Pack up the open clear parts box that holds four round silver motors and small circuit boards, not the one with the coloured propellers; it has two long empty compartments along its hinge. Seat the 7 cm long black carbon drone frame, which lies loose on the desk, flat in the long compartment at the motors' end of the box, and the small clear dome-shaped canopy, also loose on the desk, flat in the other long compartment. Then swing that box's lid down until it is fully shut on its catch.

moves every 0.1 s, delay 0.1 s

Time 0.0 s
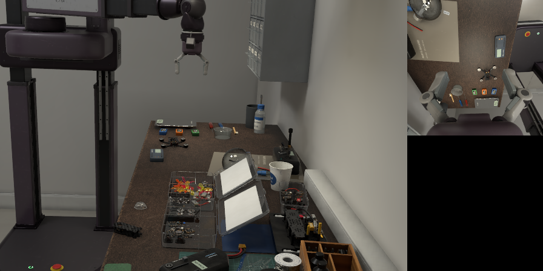C515 R495554624500600500400500500070e475505638

hold
R500501500
R500505500e500505500
R500510500e500510500
R500515500e500515500
R500520500e500519500
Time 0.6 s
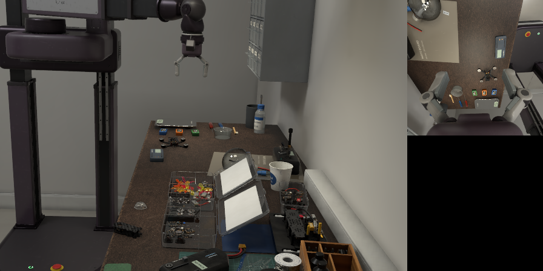C515 R495557624500600500400500500070e475510638

R500524500e500521500
R500528500e500522500
R500527500e500521500
R500528500e500521500
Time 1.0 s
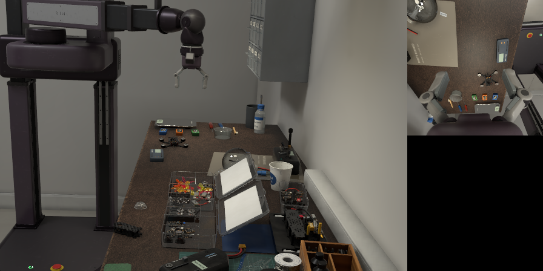C515 R495567624500600500400500500070e475520639

R500529500e500521500
R500528500e500521500
R500528499e500521500
R500528499e500521500
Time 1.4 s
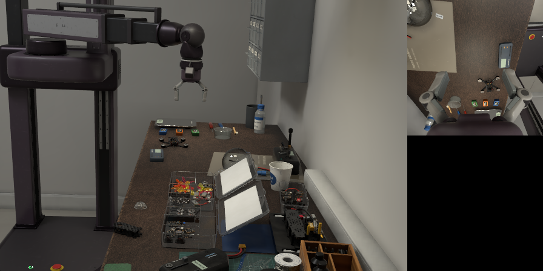C515 R495577624500600500400500500070e475530638

R500528500e500521500
R500527500e500521500
R500528500e500521500
R500528500e500521500
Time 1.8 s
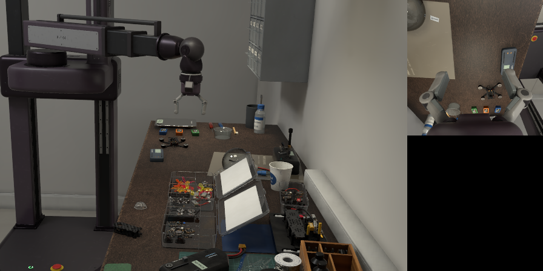C515 R495587624500600500400500500070e475540638

R500528500e500521500
R500528500e500521500
R500528500e500521500
R500528500e500521500
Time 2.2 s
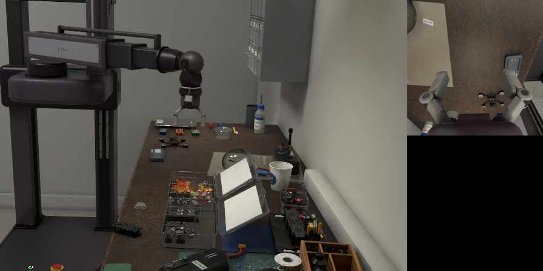C515 R495597624500600500400500500070e475550638

R500527500e500521500
R500527500e500521500
R500524500e500521500
R500519500e500519500
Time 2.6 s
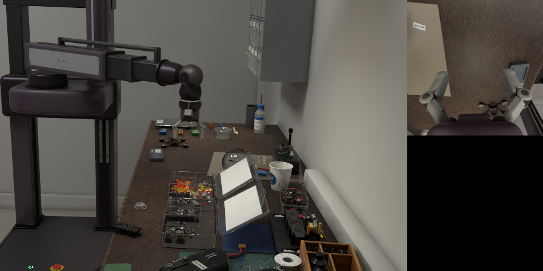C515 R495607624500600500400500500070e475560638

R500512500e500512500
hold
hold
hold
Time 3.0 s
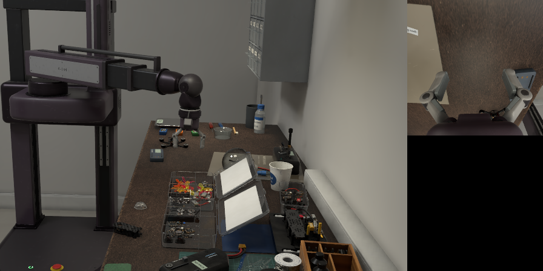C515 R495611624500600500400500500070e475563639

hold
R494500486500496500500
R489500471499492500500
R484500457499489500500
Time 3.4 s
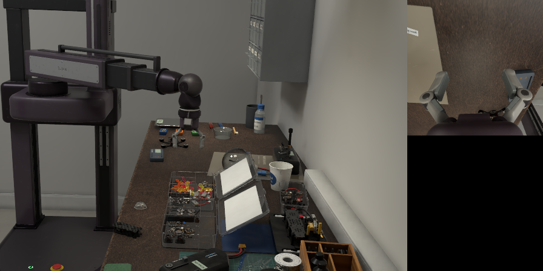C515 R493611620500600500400500496070e474563633

R480500449498487500495
R478500444498485500500
R478500443498485500491
R478500443498485500500
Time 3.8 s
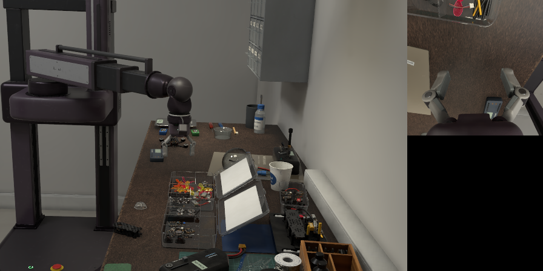C515 R486611597501600498403500475064e467563613

R478500444498485499495
R479500444497485499500
R479500444497485500495
R478500444498485500500
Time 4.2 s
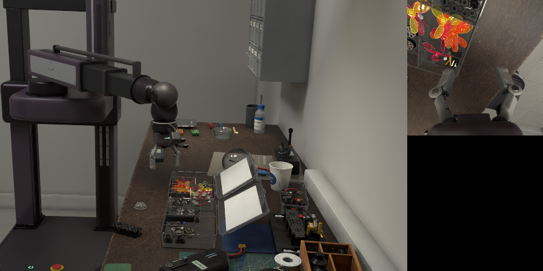C515 R477611571503600495412500453055e460563591

R478500444498485499497
R479500444498485499500
R479500444498485499500
R478500443498485499500
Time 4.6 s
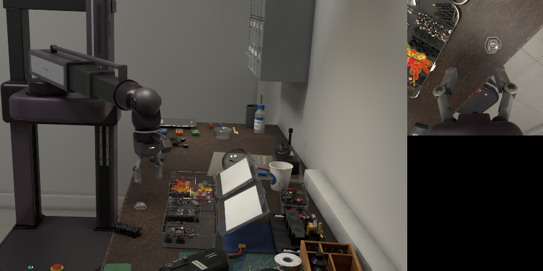C515 R468611546506600494425500434050e452563567

R478500444498485499500
R479500444498485499500
R480499446499486499500
R483499455499488499500
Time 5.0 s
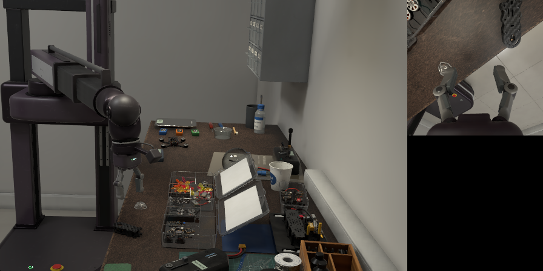C515 R460611521509599494442500419050e444563543

R487500467499491499500
R493500483499495500500
hold
R500499501
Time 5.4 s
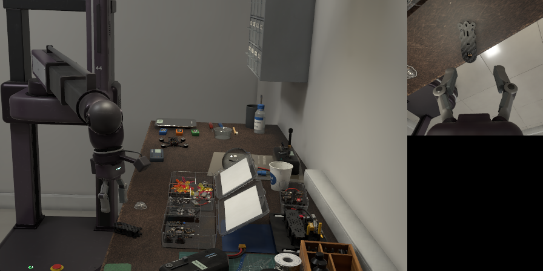C515 R455611508511599494452500412050e441563534

hold
R501500501
R503500504
R505500508
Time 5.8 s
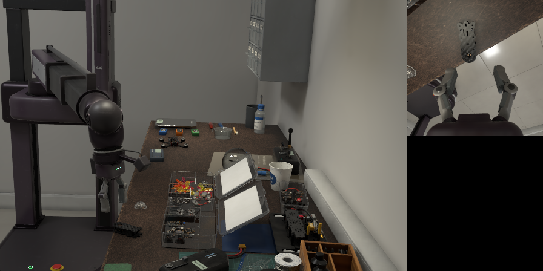C515 R456611509511599494452500412050e442563535

R504500506
hold
hold
hold
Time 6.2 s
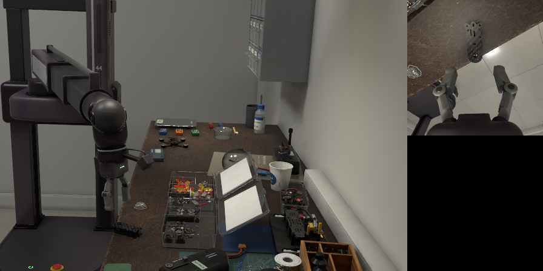C515 R457611511511599494452500412050e443563537

R500505500e500505500
R500513500e500514500
R500521500e500519500
R500524500e500522500
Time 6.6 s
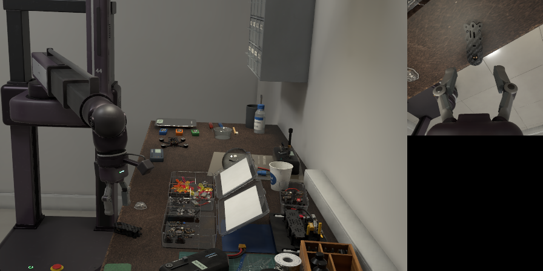C515 R457616511511599494452500412050e443568537

R500523500e500522500
R500518500e500518500
R500509500e500509500
hold
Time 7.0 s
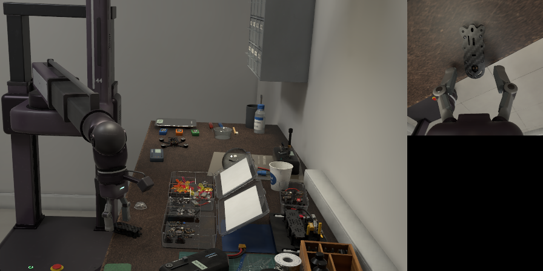C515 R457624511511599494452500412050e443575537

hold
R500500500500500500472
hold
hold
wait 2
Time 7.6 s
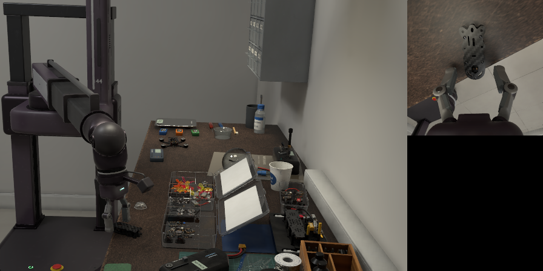C515 R457624511511599494452500412049e443575537

hold
hold
hold
hold
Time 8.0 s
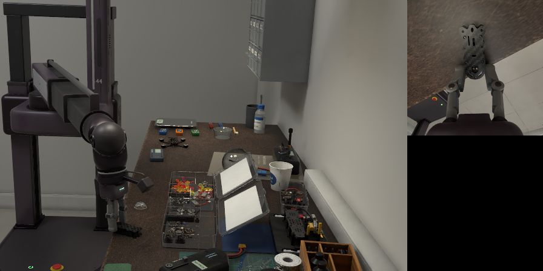C515 R457624511511599494452500412026e443575537

R500500500500500500494
hold
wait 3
R500498500
R500492500e500492500
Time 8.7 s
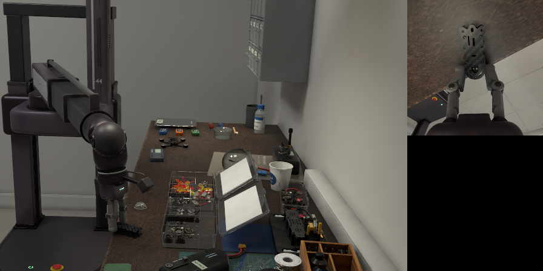C515 R457624511511599494452500412026e443575537

R500484500e500484500
R500477500e499480500
R500475500e499478500
R499476500e499478500
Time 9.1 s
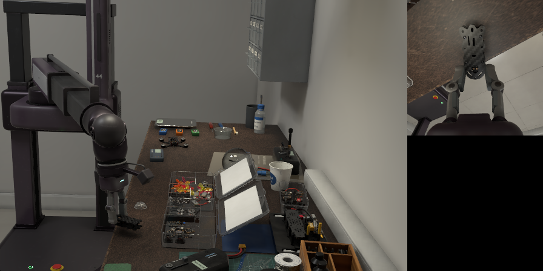C515 R457616511511599494452500412026e443567537

R500481500e500481500
R500490500e500490500
hold
hold
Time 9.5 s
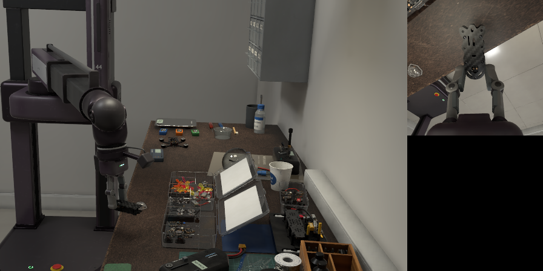C515 R457610511511599494452500412026e443562537

R510501503502506503500
R522501506505514506500
R534501508508521509500
R541500510510526511500
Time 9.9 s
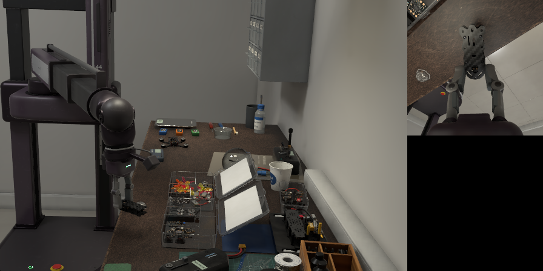C515 R463610513504600498439501420026e455562536

R544498512512528510500
R545497512513528509500
R545495512514528507500
R546494512515528505500
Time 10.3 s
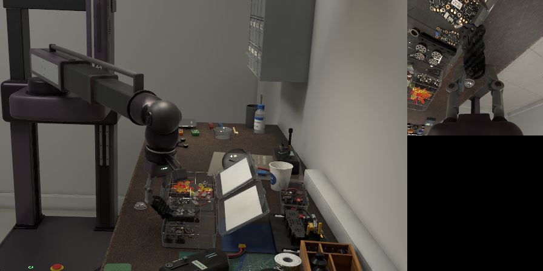C515 R483610519491598517412500453026e478562532

R545492512515528504500
R544491512515527503500
R536491510513523501500
R526493507510517499500
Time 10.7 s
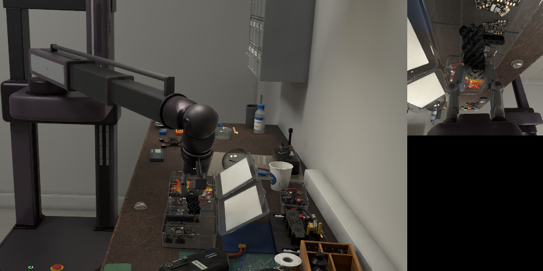C515 R502606525496591541400499492026e492562526

R513495504506509499500
R504498501
hold
hold
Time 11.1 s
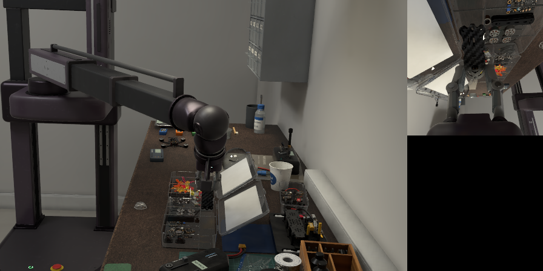C515 R507605526501588547400500504026e494562524

R501500504
R502500507
R502500506
hold
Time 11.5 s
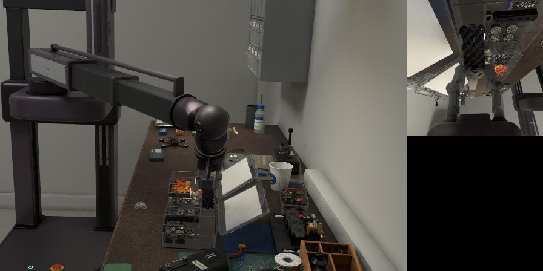C515 R508605528501588547400500503026e494562526

hold
hold
R500502499
R500509500e499509500
R500517500e499517501
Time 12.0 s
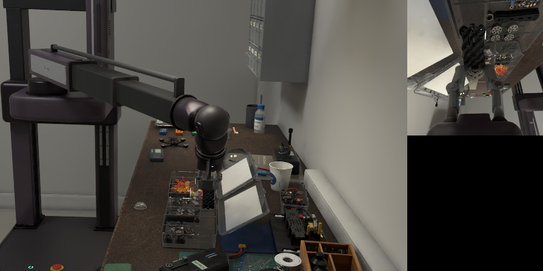C515 R508606528501588547400500503026e494563526

R500522500e499521501
R500522500e499521501
R500516500e499516501
hold
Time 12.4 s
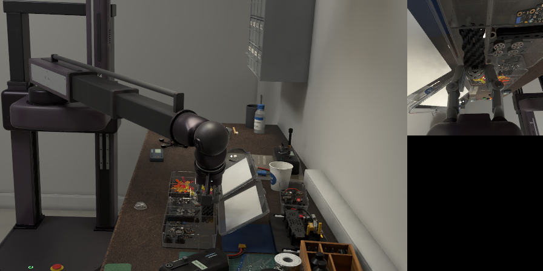C515 R508615528501588547400500503026e494572526

R500500500499501500500
hold
R500500500500500500500
hold
R500500500500500500510
